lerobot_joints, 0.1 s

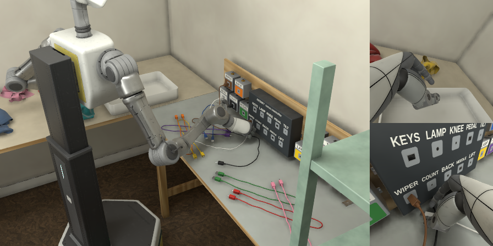R joints 2 28 -13 99 -12 -60 110, 624 -431 831, 59 23 -77, 36 -93 0, 12, tips 15 31 134, 17 71 135, 7 47 80, -11 43 71. L joints -39 46 -13 140 -38 -57 151, 381 419 981, 83 -22 -50, -26 -97 0, 12, tips 15 -30 134, 17 -71 136, 7 -47 80, -11 -44 71. Torso joints 791. Base. Camera -676 -1547 1916, 54 67 -52, 76 -65 -4
{"right_j1.pos": 2.5, "right_j2.pos": 28.5, "right_j3.pos": -13.3, "right_j4.pos": 99.3, "right_j5.pos": -12.2, "right_j6.pos": -59.7, "right_j7.pos": 109.7, "right_grip.pos": 12, "right_thumb_x.pos": 15.3, "right_thumb_y.pos": 30.6, "right_thumb_z.pos": 134.1, "right_index_x.pos": 16.6, "right_index_y.pos": 71.0, "right_index_z.pos": 135.1, "right_middle_x.pos": 7.1, "right_middle_y.pos": 46.6, "right_middle_z.pos": 80.4, "right_ring_x.pos": -10.7, "right_ring_y.pos": 43.4, "right_ring_z.pos": 71.5, "left_j1.pos": -39.3, "left_j2.pos": 45.9, "left_j3.pos": -13.4, "left_j4.pos": 140.0, "left_j5.pos": -37.5, "left_j6.pos": -57.0, "left_j7.pos": 150.6, "left_grip.pos": 12, "left_thumb_x.pos": 15.2, "left_thumb_y.pos": -30.3, "left_thumb_z.pos": 134.0, "left_index_x.pos": 16.8, "left_index_y.pos": -70.7, "left_index_z.pos": 135.5, "left_middle_x.pos": 6.6, "left_middle_y.pos": -46.8, "left_middle_z.pos": 80.3, "left_ring_x.pos": -11.1, "left_ring_y.pos": -43.6, "left_ring_z.pos": 71.5, "t1.pos": 790.7, "forward.pos": 0.0, "left.pos": 0.0, "turn_left.pos": 0.0}

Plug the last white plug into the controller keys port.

{"right_j1.pos": 2.2, "right_j2.pos": 28.1, "right_j3.pos": -13.4, "right_j4.pos": 97.2, "right_j5.pos": -12.3, "right_j6.pos": -56.3, "right_j7.pos": 109.7, "right_grip.pos": 12, "right_thumb_x.pos": 15.2, "right_thumb_y.pos": 30.2, "right_thumb_z.pos": 134.2, "right_index_x.pos": 16.2, "right_index_y.pos": 71.1, "right_index_z.pos": 135.0, "right_middle_x.pos": 7.1, "right_middle_y.pos": 46.6, "right_middle_z.pos": 80.5, "right_ring_x.pos": -10.7, "right_ring_y.pos": 43.4, "right_ring_z.pos": 71.5, "left_j1.pos": -39.3, "left_j2.pos": 45.9, "left_j3.pos": -13.4, "left_j4.pos": 140.0, "left_j5.pos": -37.5, "left_j6.pos": -57.0, "left_j7.pos": 150.6, "left_grip.pos": 12, "left_thumb_x.pos": 15.5, "left_thumb_y.pos": -30.0, "left_thumb_z.pos": 134.0, "left_index_x.pos": 16.7, "left_index_y.pos": -70.4, "left_index_z.pos": 135.5, "left_middle_x.pos": 6.4, "left_middle_y.pos": -47.0, "left_middle_z.pos": 79.9, "left_ring_x.pos": -11.1, "left_ring_y.pos": -43.6, "left_ring_z.pos": 71.6, "t1.pos": 790.6, "forward.pos": 0.0, "left.pos": 0.0, "turn_left.pos": 0.0}
